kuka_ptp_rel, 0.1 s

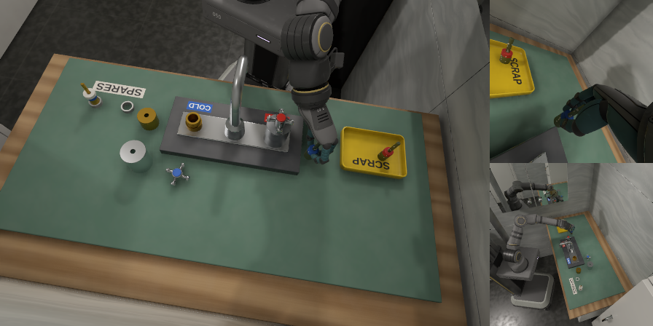R joints 96 -49 117 91 82 46 -64, 453 382 109, 1 1 -100, 57 82 2, 13, tips 13 28 104, 21 53 106, 5 55 105. Torso joints 483. Base. Camera 752 372 616, -35 -16 -92, -53 85 5

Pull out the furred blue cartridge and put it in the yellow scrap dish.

PTP_REL {A1 -3.51, A2 -1.38, A3 -0.23, A4 -0.50, A5 -0.87, A6 -1.82, A7 4.75}
GRIP(0.0)
